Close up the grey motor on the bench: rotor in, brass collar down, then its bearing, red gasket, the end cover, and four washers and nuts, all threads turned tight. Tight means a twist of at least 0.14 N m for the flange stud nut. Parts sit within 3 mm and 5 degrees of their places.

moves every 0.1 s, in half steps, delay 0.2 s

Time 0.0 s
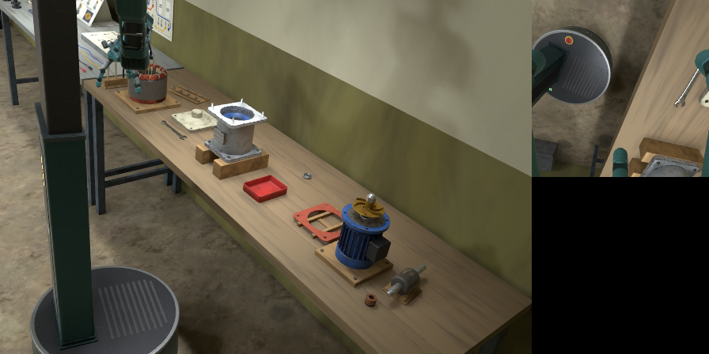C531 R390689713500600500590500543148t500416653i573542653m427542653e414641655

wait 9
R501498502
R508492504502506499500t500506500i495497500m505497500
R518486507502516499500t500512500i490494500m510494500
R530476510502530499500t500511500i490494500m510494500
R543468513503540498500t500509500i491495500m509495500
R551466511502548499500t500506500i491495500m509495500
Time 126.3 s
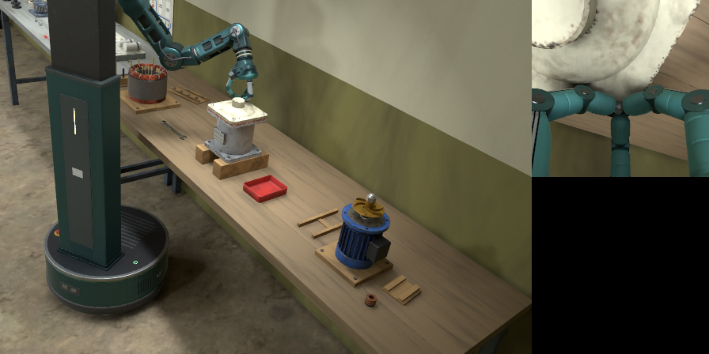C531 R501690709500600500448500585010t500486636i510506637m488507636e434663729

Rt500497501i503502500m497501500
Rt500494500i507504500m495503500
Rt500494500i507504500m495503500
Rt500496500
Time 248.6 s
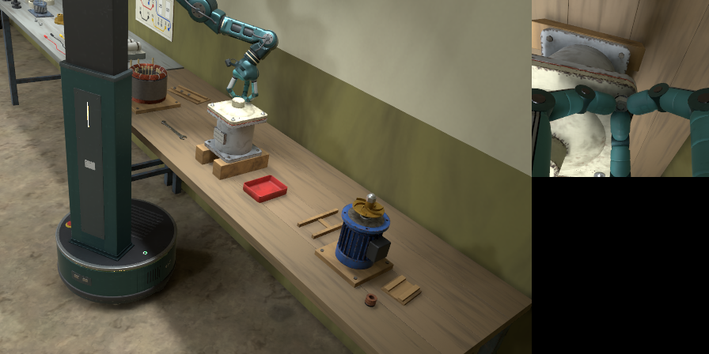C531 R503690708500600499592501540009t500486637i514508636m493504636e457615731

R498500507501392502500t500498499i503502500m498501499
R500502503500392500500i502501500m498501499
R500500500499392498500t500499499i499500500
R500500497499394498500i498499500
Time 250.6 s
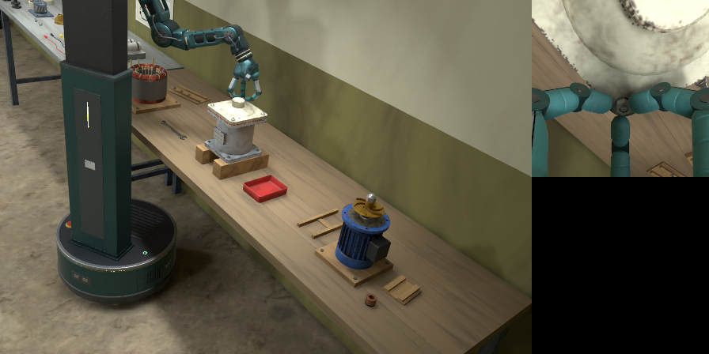C531 R503690709500600499410500543018t500482637i515509636m485508637e425645737

Rt500503500i499500500m503498500
R501500502500502500500t500505500m505497500
R501500502500512500500t500505500i500500501
R500500500501548502500t500505500m505497500
R500502500501586502500t500505500m505497500
R501502502500604500500t500500499i500500499
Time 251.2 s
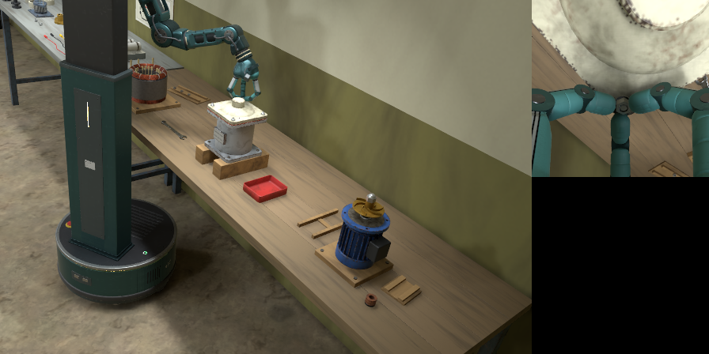C531 R503689710500600499410500544014t500486637i515509636m488507637e425645738

R498502501499608498500t500504496i493496495m505497495
R496502501498608501500t500509493i486492490m510494490
R496500501498608501500t500513490i482490486m514492486
R497500502500608500500i484490488m513493488
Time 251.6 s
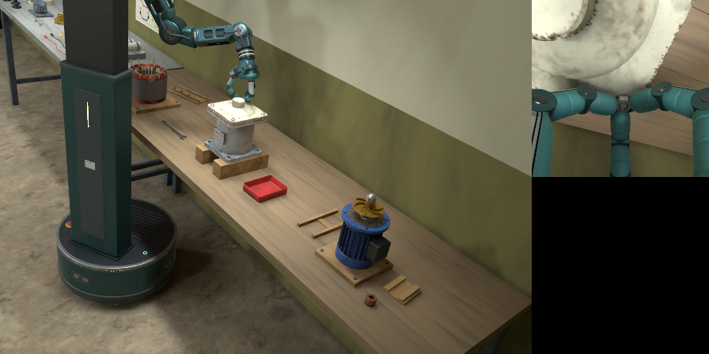C531 R503690710500600500463500593009t500487637i515509636m493504637e432641740

R496500505500608500500
R498500507500610500500
R496500508501608502500i485490488
R500500510501606502500
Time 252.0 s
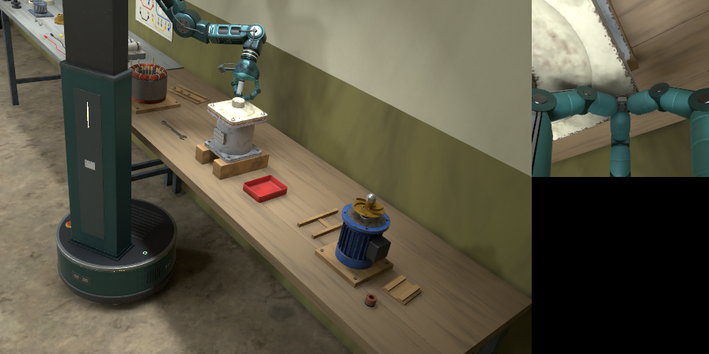C531 R503690709501600499541500591008t500488636i514508636m493504636e445631738

R500500510501600502500
R500498513501564502500
R501498514503524500500
Ri485490488
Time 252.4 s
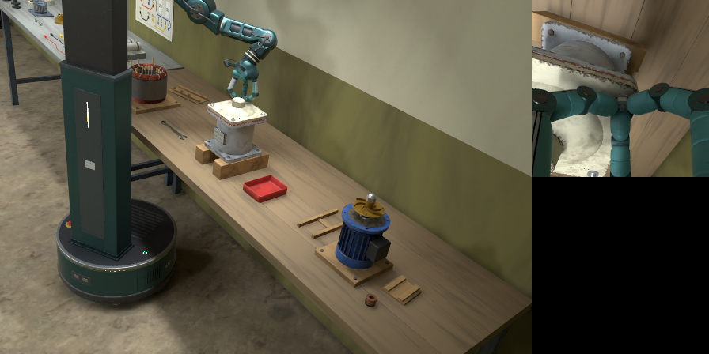C531 R503690708500600498594501535008t500488636i514508636m493504636e458615731

Ri485490488
Rt500510493i489492491m510494491
R503500513503496500500t500503498i496497497m504498497
R503500513503488500500t500499500i501500500m499500500
